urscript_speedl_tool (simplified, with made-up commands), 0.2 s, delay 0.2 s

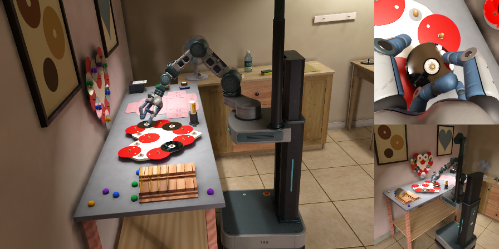R -313 737 1761, -51 78 -37, -39 18 90, 130, tips 0 -75 158, 29 0 158, 0 75 157, 24 0 98. Base. Camera 793, -4 41 91, 100 9 0

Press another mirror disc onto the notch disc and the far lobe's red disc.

speedl(in_tool([0.072, -0.266, 0.002, -0.11, 0.07, -1.04]), a=5)
rq_move(48)
set_thumb([0.000, 0.000, 0.000])
set_index([0.000, 0.000, 0.000])
set_middle([0.000, 0.000, 0.000])
set_ring([0.000, 0.000, 0.000])
set_base([0.000, 0.000, 0.00])
